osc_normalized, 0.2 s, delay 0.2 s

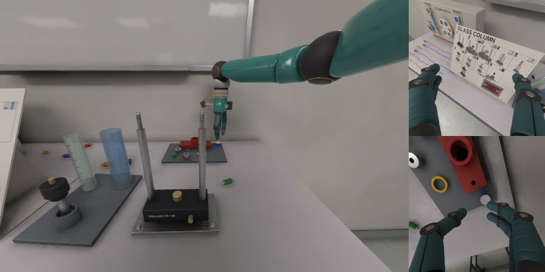R 561 -471 857, 0 0 -100, 52 -86 0, 36, tips 0 -27 146, 12 26 147, -12 26 147. L 582 292 1103, 83 -14 -53, -17 -98 -1, 126, tips 0 75 145, 12 -74 147, -12 -74 147. Base. Head -41 21. Camera 178 -61 1059, 71 -61 -36, -65 -76 0

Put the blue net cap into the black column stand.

[0.037, -0.023, -0.057, 0.000, 0.000, 0.000, 0.43, 0.000, 0.000, 0.000, 0.000, 0.000, 0.000, 0.000, 0.000, 0.000, 0.000, 0.000, 0.000, 0.000, 0.000, 0.000, -1.00, 0.000, 0.000, 0.000, 0.000, 0.000, 0.000, 0.000, 0.000, 0.000, 0.000, 0.000, 0.000, 0.000, 0.000]
